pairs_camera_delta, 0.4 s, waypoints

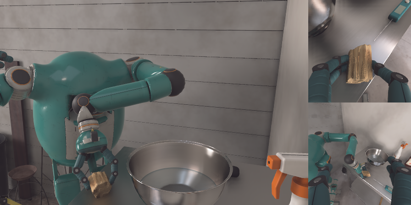R -371 -108 668, 89 25 39, 36 15 -92, 126, tips 0 -75 146, 12 74 147, -12 74 147. L -155 224 767, 25 93 -28, -93 15 -33, 46, tips 0 31 145, 12 -32 146, -12 -32 146. Camera 1352, 0 -96 -28

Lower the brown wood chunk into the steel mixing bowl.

R: position x=+0 y=+0 z=+0 | L: position x=-1 y=-9 z=-2 grip=-15 thumb thumb_x=+0 thumb_y=-10 thumb_z=-2 index index_x=+0 index_y=+9 index_z=-2 middle middle_x=+0 middle_y=+8 middle_z=-2
